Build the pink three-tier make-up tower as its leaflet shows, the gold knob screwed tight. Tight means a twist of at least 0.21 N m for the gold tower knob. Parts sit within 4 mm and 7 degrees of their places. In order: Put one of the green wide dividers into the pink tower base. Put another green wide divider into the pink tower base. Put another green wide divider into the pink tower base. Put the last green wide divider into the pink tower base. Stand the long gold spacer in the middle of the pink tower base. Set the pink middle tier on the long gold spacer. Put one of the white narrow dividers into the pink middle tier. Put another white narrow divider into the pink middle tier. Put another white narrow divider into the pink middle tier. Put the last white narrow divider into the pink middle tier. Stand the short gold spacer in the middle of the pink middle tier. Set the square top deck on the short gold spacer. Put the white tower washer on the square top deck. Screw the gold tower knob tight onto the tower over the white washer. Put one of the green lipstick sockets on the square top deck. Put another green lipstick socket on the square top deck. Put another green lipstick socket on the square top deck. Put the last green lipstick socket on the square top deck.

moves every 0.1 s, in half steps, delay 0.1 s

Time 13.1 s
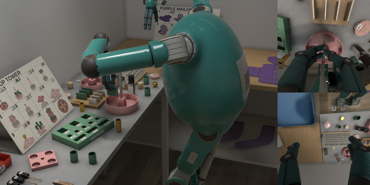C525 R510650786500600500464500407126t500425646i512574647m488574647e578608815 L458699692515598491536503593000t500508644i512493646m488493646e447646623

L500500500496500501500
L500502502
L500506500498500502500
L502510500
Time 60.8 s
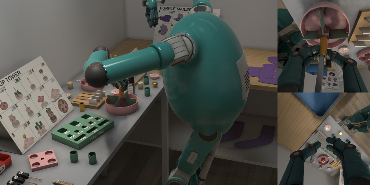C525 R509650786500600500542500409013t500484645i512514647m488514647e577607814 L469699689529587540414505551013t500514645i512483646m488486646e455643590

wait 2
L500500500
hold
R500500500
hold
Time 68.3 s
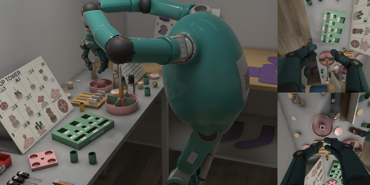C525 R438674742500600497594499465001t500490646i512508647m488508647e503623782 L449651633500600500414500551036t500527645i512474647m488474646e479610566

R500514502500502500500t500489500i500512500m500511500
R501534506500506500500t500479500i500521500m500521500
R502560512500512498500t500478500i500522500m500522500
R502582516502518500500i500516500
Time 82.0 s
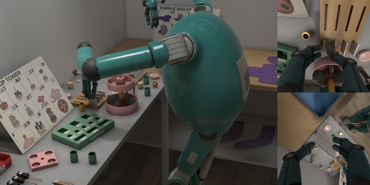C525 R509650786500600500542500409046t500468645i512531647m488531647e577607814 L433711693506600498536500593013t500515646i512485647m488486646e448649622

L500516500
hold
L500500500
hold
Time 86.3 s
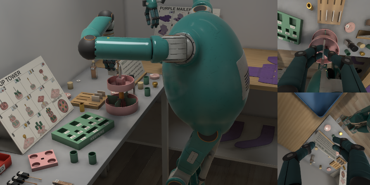C525 R509650786500600500542500409046t500468645i512531647m488531647e577607814 L460674692506600493534505594000t500507645i512492646m488492646e446626623

L502508498498500500500
L502510498498500500500
L502512500
L500512500
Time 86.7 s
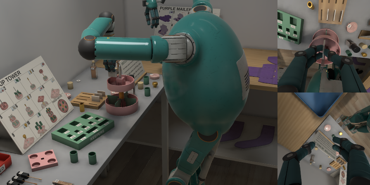C525 R509650786500600500542500409046t500468645i512531647m488531647e577607814 L460676692505599491534507594000t500507645i512492646m488492646e446627624

L500510500
L502510500
L502512500
L500512500
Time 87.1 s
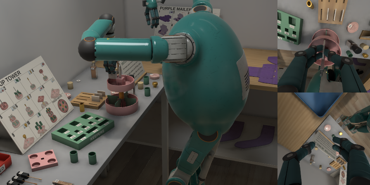C525 R509650786500600500542500409046t500468645i512531647m488531647e577607814 L461678692505599491534507594000t500507645i512492646m488492646e446628624

L500510500t500477487m500520490
L500510500
L500512500
L500512500
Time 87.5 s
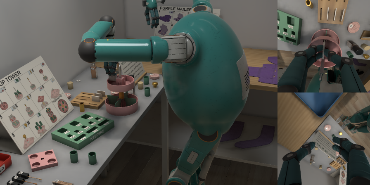C525 R509650786500600500542500409046t500468645i512531647m488531647e577607814 L460680692505599491533507594000t500507645i512492646m488492646e446629623

L500510500
L500510500
L500510500
L500510500
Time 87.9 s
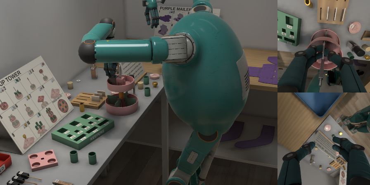C525 R509650786500600500542500409046t500468645i512531647m488531647e577607814 L460683692505599491533507594000t500507645i512492646m488492646e446631623

L500510500
L500512500
L500512500
L502508500
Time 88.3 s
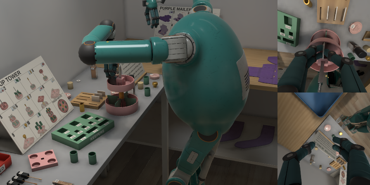C525 R509650786500600500542500409046t500468645i512531647m488531647e577607814 L460685692505599491533507594000t500507645i512492646m488492646e446632623

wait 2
L500500500
hold
Lt500488494i500511495m500510495
Lt500499500i500501500m500501500
Lt500501500i500499500m500499500
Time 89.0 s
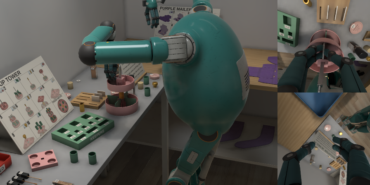C525 R509650786500600500542500409046t500468645i512531647m488531647e577607814 L461686692505599491533507594000t500508645i512492646m488492646e446633623

Lt500502500i500497500m500497500
Lt500503499i500496499m500496499
Lt500505500i500495500m500495500
Lt500505500i500496500
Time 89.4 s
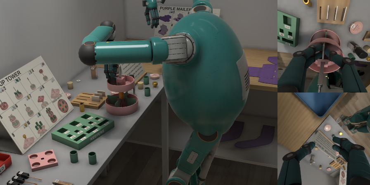C525 R509650786500600500542500409046t500468645i512531647m488531647e577607814 L461686692505599491533507594005t500511645i512489646m488488646e446633623

Lm500498500
L500490500m500499500
L500470500t500501500
L490458501502500500500
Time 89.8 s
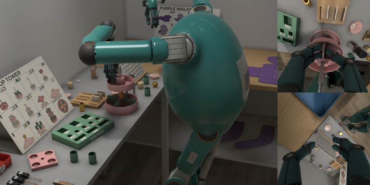C525 R509650786500600500542500409046t500468645i512531647m488531647e577607814 L461684692505599491534507594012t500515645i512486646m488486646e446632623

L475458508504500497500
L455476513506502499500
L436500518508502501500
L428530521506504501500
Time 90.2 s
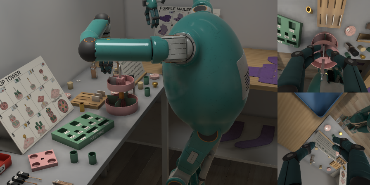C525 R509650786500600500542500409046t500468645i512531647m488531647e577607814 L454677694506600494534503594013t500515645i512486646m488486646e446629623

L435560526502504502500
L445580524502502502500
L454588519502502500500
L466578513
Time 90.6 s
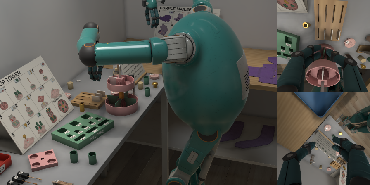C525 R509650786500600500542500409046t500468645i512531647m488531647e577607814 L441690699506600496536501593013t500515645i512486646m488486646e446635626

L479562507502500500500
L490538503
L498518500
L498506500
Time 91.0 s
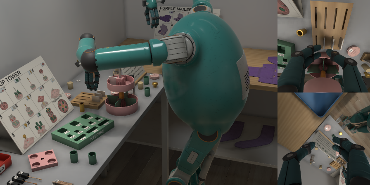C525 R509650786500600500542500409046t500468645i512531647m488531647e577607814 L436702700507600497536500593013t500515645i512486646m488486646e446642628

hold
hold
hold
L502516500
L502534500
